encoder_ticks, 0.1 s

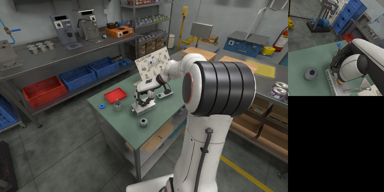R joints 16 14 108 27 72 -125, 579 13 164, 3 6 -100, 42 90 6, 2, tips 22 57 176, 34 79 178, 9 83 178, -14 60 79, -31 59 72. Torso joints 520. Base. Head -13 42. Camera 23 138 743, 72 -16 -67, -22 -98 0
2225,2202,3273,2360,2864,623,2,22,57,176,34,79,178,9,83,178,-14,60,79,-31,59,72,520,0,0,2048,1904,2528

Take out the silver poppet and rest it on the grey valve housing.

2227,2171,3370,2402,2817,584,0,22,67,173,33,76,176,8,77,175,-15,60,79,-30,59,72,520,0,0,2048,1903,2528
